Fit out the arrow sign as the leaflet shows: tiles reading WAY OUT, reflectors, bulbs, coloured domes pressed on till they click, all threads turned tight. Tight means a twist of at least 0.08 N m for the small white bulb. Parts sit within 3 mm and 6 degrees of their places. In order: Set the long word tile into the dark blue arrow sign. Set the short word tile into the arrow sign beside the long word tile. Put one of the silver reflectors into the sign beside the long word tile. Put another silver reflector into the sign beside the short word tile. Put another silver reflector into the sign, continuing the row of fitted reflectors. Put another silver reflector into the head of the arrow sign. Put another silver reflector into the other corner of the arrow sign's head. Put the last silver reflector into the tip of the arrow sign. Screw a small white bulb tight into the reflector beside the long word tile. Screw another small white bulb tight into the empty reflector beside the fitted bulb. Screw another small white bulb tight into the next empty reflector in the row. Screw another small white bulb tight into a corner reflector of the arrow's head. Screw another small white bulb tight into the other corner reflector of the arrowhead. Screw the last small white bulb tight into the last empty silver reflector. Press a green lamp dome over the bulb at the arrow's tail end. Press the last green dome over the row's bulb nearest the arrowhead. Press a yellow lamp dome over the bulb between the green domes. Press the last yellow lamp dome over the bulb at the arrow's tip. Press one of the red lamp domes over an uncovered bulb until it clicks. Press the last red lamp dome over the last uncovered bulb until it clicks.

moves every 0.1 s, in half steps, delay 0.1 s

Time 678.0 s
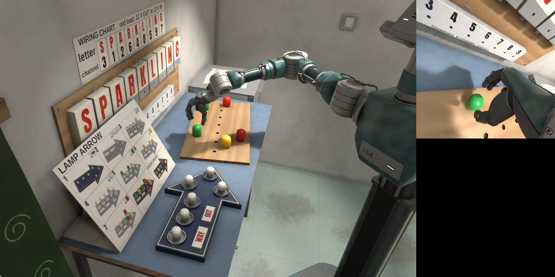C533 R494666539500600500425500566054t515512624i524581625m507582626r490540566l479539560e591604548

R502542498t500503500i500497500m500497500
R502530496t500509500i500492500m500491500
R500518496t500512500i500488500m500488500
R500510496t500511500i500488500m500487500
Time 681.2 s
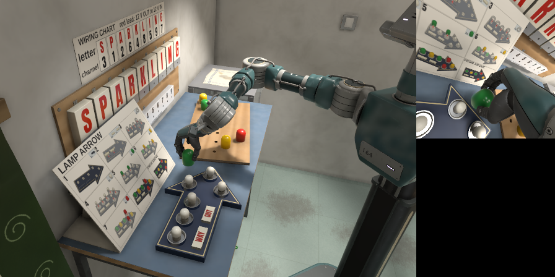C533 R489655458499600500419499559033t513523624i523570625m504571625r490542556l478541551e545602515

R494500381500496500500
R494500381
R494500381498496500500
R494502381
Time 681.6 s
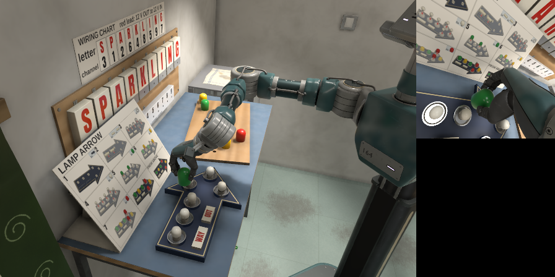C533 R487655433500600501418499557033t513523624i523570625m504571625r490542556l478541551e535603494

R494502383500496500500
R495506387500496502500
R495514395500496502500
R497530422500496502500
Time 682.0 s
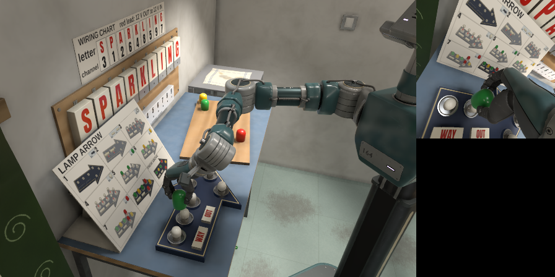C533 R485656409500600500416500555033t513523624i523570625m504571625r490542556l478541551e530605472

R499538452
R501528480e499450490
R502510494498498500500
hold
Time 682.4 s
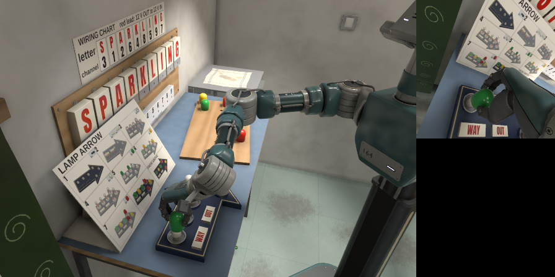C533 R484662397500600501415500553033t513523624i523570625m504571625r490542556l478541551e530604460

hold
hold
hold
hold
R504498500
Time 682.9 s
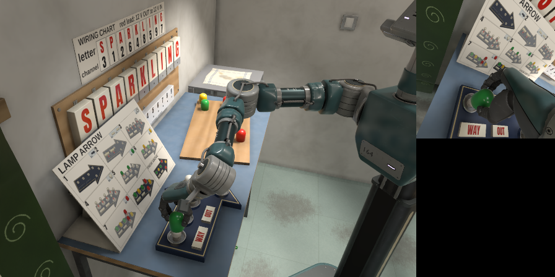C533 R484662397500600500415500553033t513523624i523570625m504571625r490542556l478541551e530601460

hold
hold
hold
R500518498
R498538498
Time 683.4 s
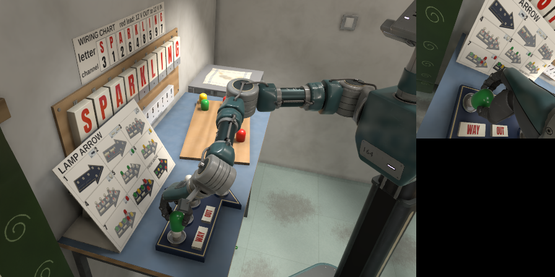C533 R484662397500600500415500553033t513523624i523570625m504571625r490542556l478541551e530600460

R498550500
R500548500
R502542500
R502530498
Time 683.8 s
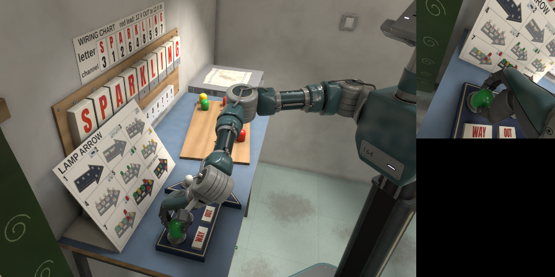C533 R484671398500600500415500553033t513523624i523570625m504571625r490542556l478541551e530605459

R502526498
R502526498
R502526498
Rt507542482r500501500
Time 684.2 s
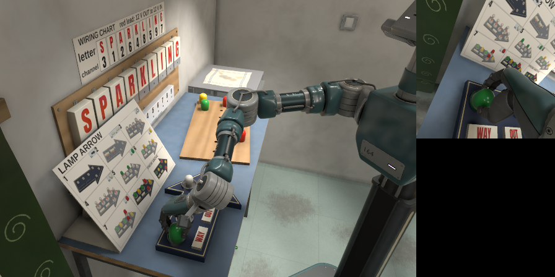C533 R483674397499600499415500553033t513523624i523570625m504571625r490542556l478541551e530608459

R504514498
R504504500502500498500
R502498498
R502492498
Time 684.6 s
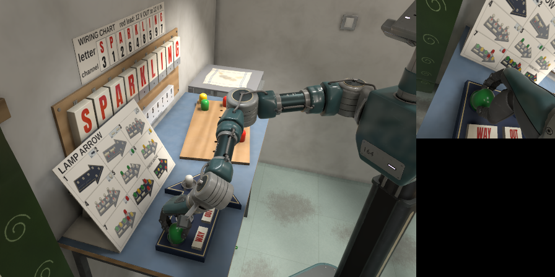C533 R483674398499600500415500553033t514522624i523570625m504571625r490543556l478541551e530608459

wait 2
R502496498t504533489i499484496m501483494
R502500498t501512498i500494499m501494499
Rt500499500i500501500m500501500
Rt500499500i499501500
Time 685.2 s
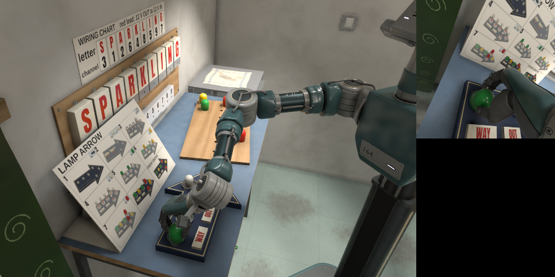C533 R483674398500600500415500553035t514521624i524571625m505571626r490543556l478541551e530608459

Rt500499500i499502500m499502500
Rt500499500i500502500m500502500
Rt500494500i500505500m500505500r500499501l500499501
R504498498t501493500i500508500m501508500r500500503
R504482500t501495500i500505500m502505500r500499504l500499504
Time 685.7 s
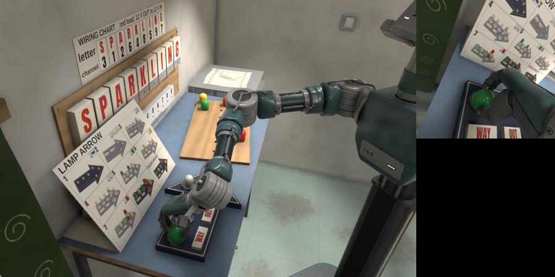C533 R483674397500600500415500553042t514518624i523575626m504575626r490543556l478541551e530608459

R502462502t501499500i501501500m502501500r500499503
R503448516t501499500i501501500m501501500r500497504l501499506
R506446536r500498504
R509462571t500499500i500502500r500498503l501499504
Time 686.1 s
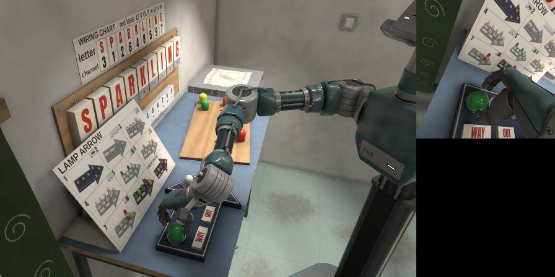C533 R483667399500600500415500553052t515513624i524580626m506580626r490541561l478540556e530605461

R512482597r500500502e505482611
R513496611r500500502e514486621
R513498613
R513500611r500501501
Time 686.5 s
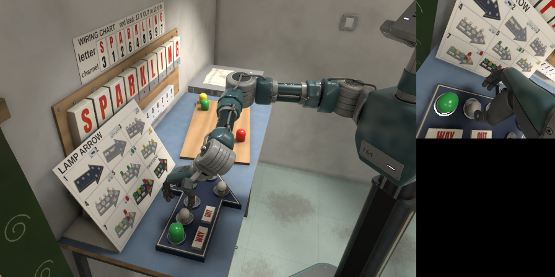C533 R485662417500600500415500553054t515512624i524581626m506581626r490540565l479539560e531601480

R511502611
R511502611
R513500613e555496610
R513500611e561496606
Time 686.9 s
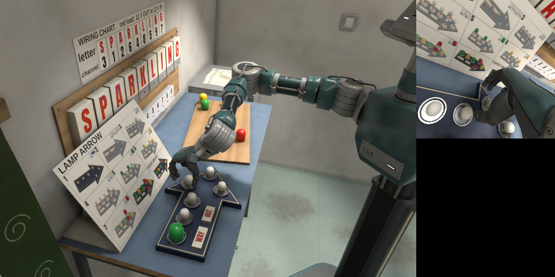C533 R488662441500600500415500553054t515512624i524581626m506581626r490540566l479539560e538601502

R511500611e569500603
R511502613e576504597
R511500613e580502592
R513502611500498500500e585502582
